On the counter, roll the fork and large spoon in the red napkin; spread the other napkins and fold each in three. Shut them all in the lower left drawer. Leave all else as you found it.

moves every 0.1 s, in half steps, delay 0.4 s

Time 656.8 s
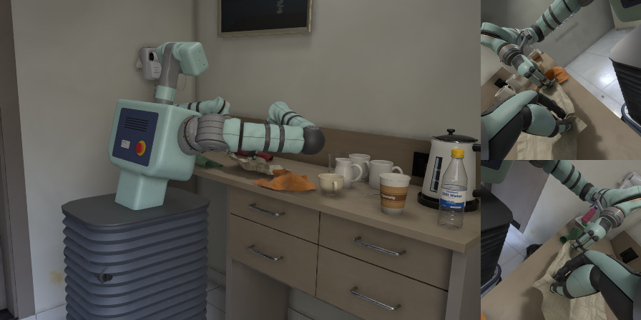C511 R515581684489599490434500575000t513536605i517549605m503544606e555551603 L491582711489599489429500571000t515462604i518450605m503460606e412549756

R521504521504500496500 L521504521504500496500
R523506520504500496500 L523504520504500496500
R523506520504500496500 L523506520504500496500
R523504520503500495500 L521504521504498496500
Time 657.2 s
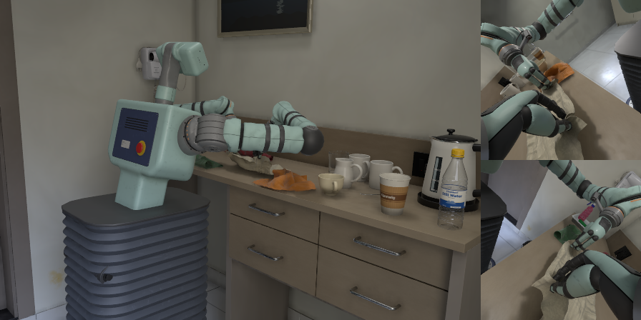C511 R521581689492599493434500575000t513536605i517549605m503544606e555552606 L496582716492599492429500571000t515462604i518450605m503460606e415549755

R521502521503500495500 L521504521504500496500
R520502522506500495500 L521502521505500493500
R521502521506500495500 L521502521505500493500
R522502518503500495500 L523502520504500496500
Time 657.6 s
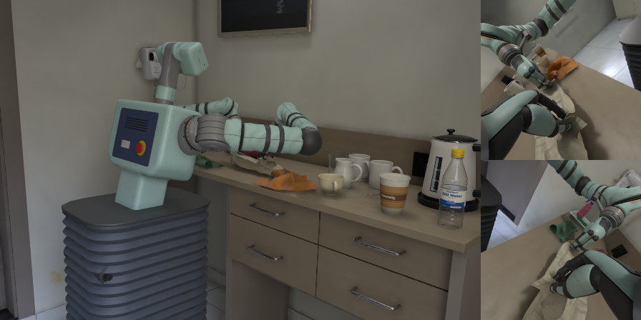C511 R527583694495600496434500575000t513536605i517549605m503544606e554553610 L502584722495600495429500571000t515462604i518450605m503460606e419551754

R523502520503500495500 L523500520504500496500
R523500520506500495500 L523500520506500495500
R521498521506500495500 L521498521506498495500
R521496521505500493500 L521498521506498495500
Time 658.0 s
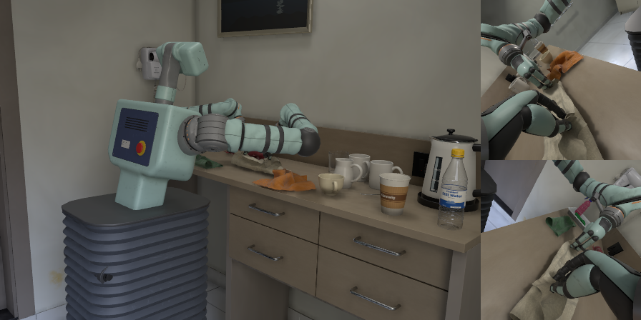C511 R532584700499600499434500575000t513536605i517549605m503544606e553554613 L508585727499600498429500571000t515462604i518450605m503460606e422552753

R521498521505500493500 L523498520506500495500
R523500520506502495500 L521498521506500495500
R523502520506502495500 L520502520506500495500
R519506518503500495500 L519506518504500496500
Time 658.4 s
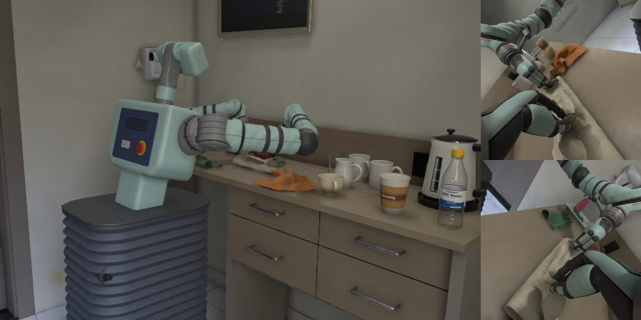C511 R538585705502600502434500575000t513536605i517549605m503544606e552555617 L513585732502600502429500570000t515462604i518450605m503460606e426553752

R516506515502500496500 L516506515503500497500
R512504511503500497500 L513504512503500497500
R507502507503500497500 L509502508
R504500504 L504500502
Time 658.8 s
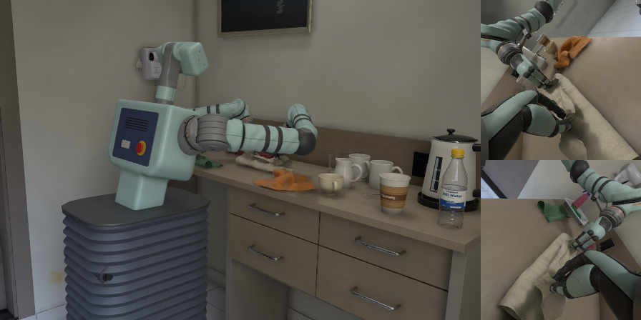C511 R543586709506600505434500575000t513536605i517549605m503544606e551555620 L518586737505600506429500571000t515462604i518450605m503460606e429553751

L500498500501500499500
hold
hold
hold
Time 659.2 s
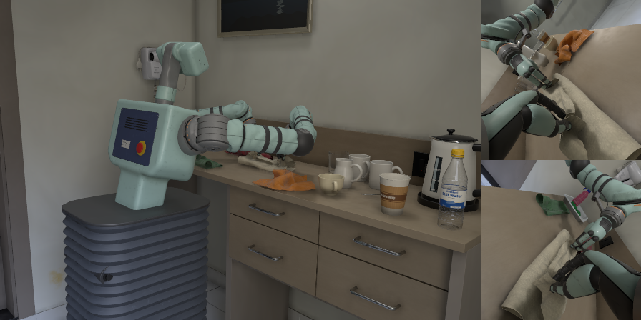C511 R546587713508599507434500575000t513536605i517549605m503544606e550556623 L522588740507600507429500571000t515462604i518450605m503460606e432554749

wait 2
R499500499 L497500500
R500502500 L496502498
R503506500 L497506497
R503510500 L497510497
R503512500 L496512498
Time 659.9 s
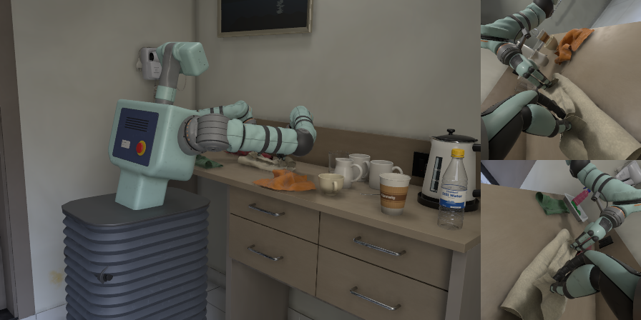C511 R546587713508599507434500575000t513536605i517549605m503544606e550556623 L522588740507599508429500571000t515462604i518450605m503460606e432554749

R499512499 L495510497
R495508494499500501500 L492508494499500501500
R492506491 L488508489497500503500
R489506488497500503500 L487506488497500503500
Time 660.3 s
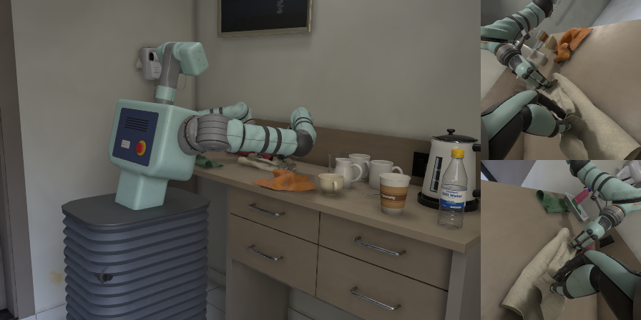C511 R547590713508599507434500575000t513536605i517549605m503544606e549557623 L522590740507599508429500571000t515462604i518450605m503460606e432555749

R487506488 L487504488497500503500
R487504488498500504500 L487504488497500503500e497500500
R487504488498500504500 L488504487497500503500e497498500
R487502488497500503500 L487504488497500503500
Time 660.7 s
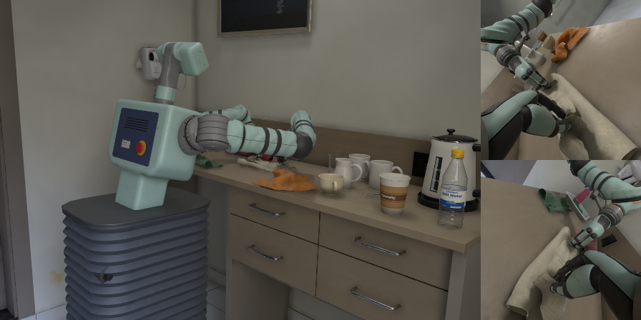C511 R546592713507600506434500575000t513536605i517549605m503544606e549559623 L520593739506600506429500571000t515462604i518450605m503460606e430557749

R487504488497500503500 L488504489497500503500
R492502491497500503500 L491502492
R495500494 L493500493499500501500
R496498496
